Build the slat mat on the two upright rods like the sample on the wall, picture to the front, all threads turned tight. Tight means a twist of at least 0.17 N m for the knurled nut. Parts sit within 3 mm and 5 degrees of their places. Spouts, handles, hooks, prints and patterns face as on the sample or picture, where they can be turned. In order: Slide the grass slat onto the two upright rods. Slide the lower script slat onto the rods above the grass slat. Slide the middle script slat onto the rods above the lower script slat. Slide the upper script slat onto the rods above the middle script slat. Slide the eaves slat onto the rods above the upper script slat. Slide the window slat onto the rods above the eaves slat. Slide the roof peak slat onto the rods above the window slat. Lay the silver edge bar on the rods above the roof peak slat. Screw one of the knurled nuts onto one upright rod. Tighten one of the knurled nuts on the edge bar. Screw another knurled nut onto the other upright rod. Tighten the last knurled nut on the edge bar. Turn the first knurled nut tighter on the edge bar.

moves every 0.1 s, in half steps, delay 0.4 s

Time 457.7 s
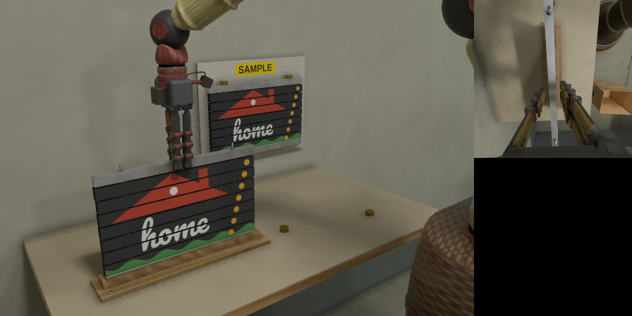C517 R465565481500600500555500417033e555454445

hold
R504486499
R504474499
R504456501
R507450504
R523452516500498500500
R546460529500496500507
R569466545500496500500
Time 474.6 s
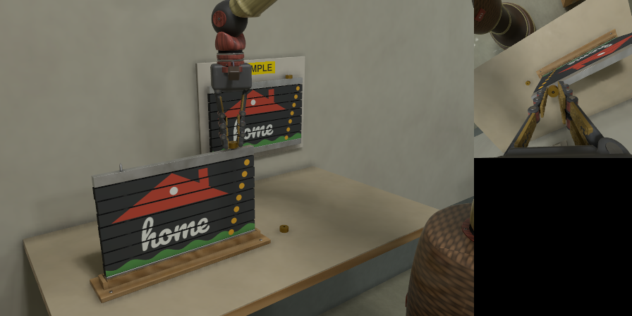C517 R496559502500600500400500496023e575444449

R502498501500618500500
R502498501501618502510
R504498501501618502509
R504498501500610500500
R504498501500572500500
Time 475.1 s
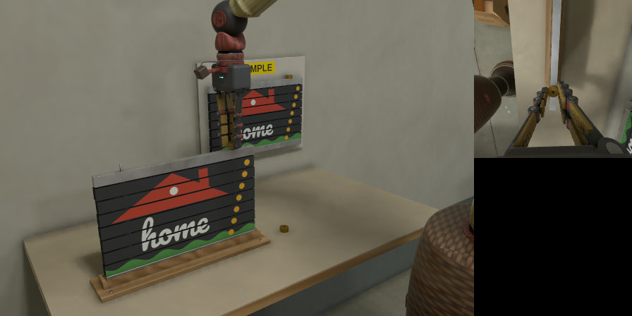C517 R496559501501600500456500590023e574444449

hold
hold
R502494499
hold
hold
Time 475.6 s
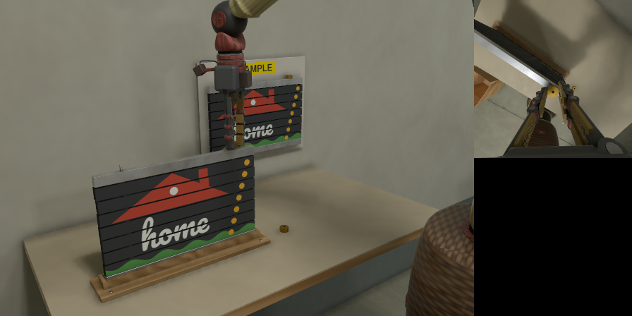C517 R496560502500600500537500593032e575444449

hold
R502496501500454500500
R502496501500408500500
R504496499500384500500
R504498499500382500500
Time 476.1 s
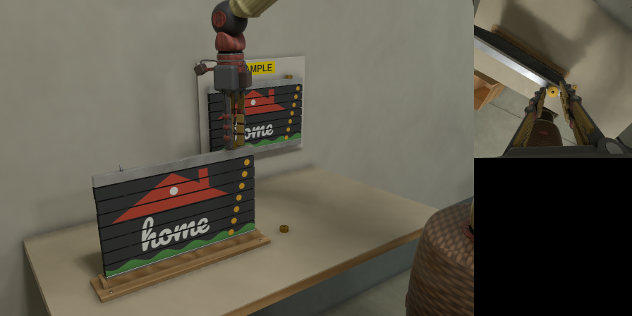C517 R496559502500600500537500593032e575444449

R504496499500382500500
R502496501500382500500
R502496501500382500500
R502496501500382500500
R504496501500382500500
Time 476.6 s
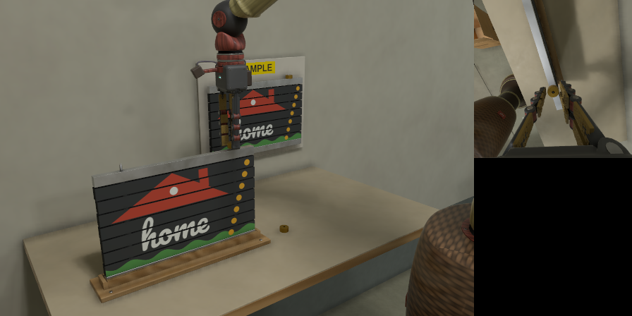C517 R496559501500600500447500585032e575444449

R504496501500382500500
R504498499500382500500
R502496499500382500500
R502496499500382500500
R502496501500382500500
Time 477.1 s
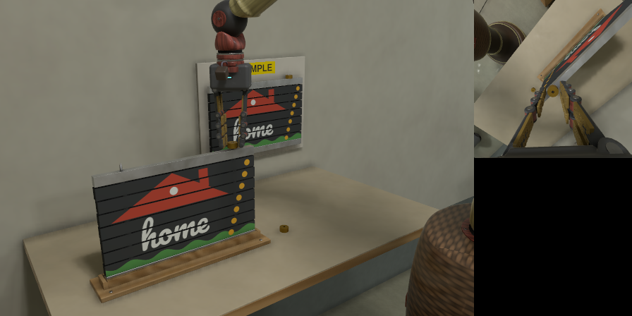C517 R496559502500600500400500497032e575444449

R504498501500382500500
R504496501500382500500
R504496499500382500500
R502496499500382500500
R502498499500382500500
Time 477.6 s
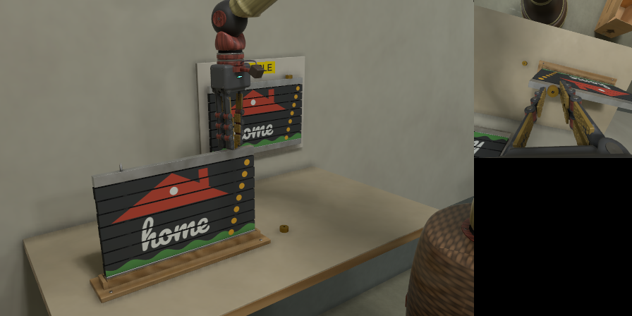C517 R496559502500600500452500412032e575444449

R502498501502382499500
R504496501502382499500
R504496501500382500500
R504496499500382500500
R502498501500382500500
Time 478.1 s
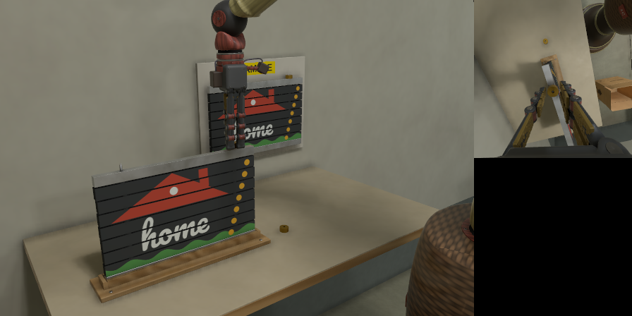C517 R496559502500600500543500410032e575444449

R502496499500382500500
R504496501500382500468
R504496499500382500500
R504498501500390500500
R502498499500428500500
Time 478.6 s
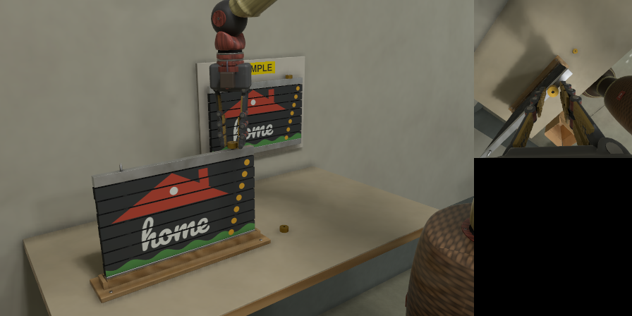C517 R496559502500600500600500502032e575444449

Re490494507
R504496501
hold
R504496501500500500500
hold
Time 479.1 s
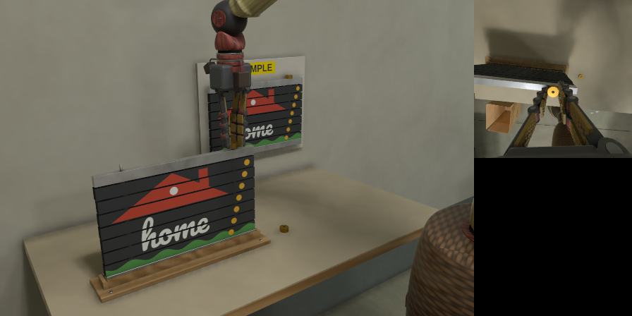C517 R496559501500600500572500569024e575444449

hold
R504496501500546500500
R504496501500592500500
R504496501500616500500
R504496501501618502500
R504496501501620502500
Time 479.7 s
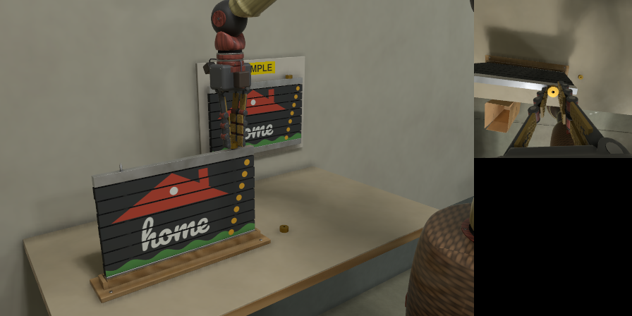C517 R496559501500600500579500561023e575443449

R504496501498620501500
R502496501498620501500
R502496501500618500500
R504496501500618500500
R504496499501618502500
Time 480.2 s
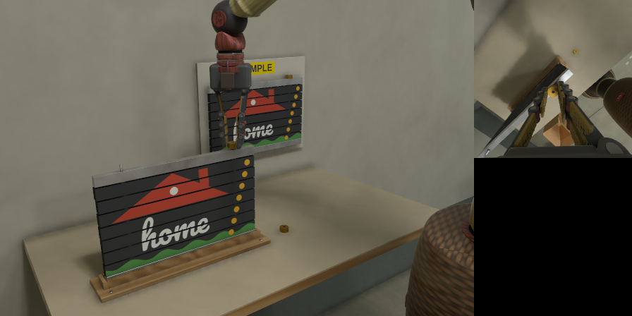C517 R496559501500600500593500464023e575443449

R504496501501618502500
R504496501500618500500
R502496501500618500500
R502496501500618500500
R504496499500618500500
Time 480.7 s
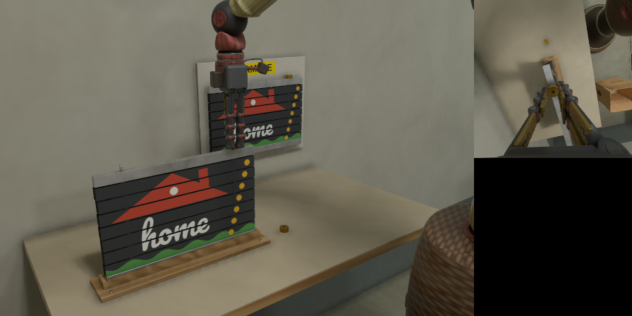C517 R496559501500600500515500401023e575443449

R504494499501618502500
R504494499501618502500
R502494501500618500500
R502494501498618501500
R502494501501618502500
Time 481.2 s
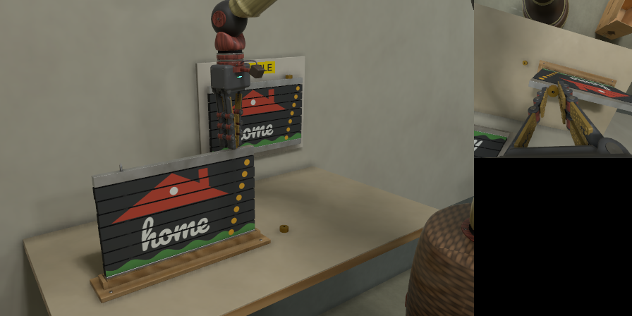C517 R496559502500600500422500437023e575443449

R504494499501618502500
R504494499501618502500
R502494501500618500500
R502494501500618500500
R502494501501618502500
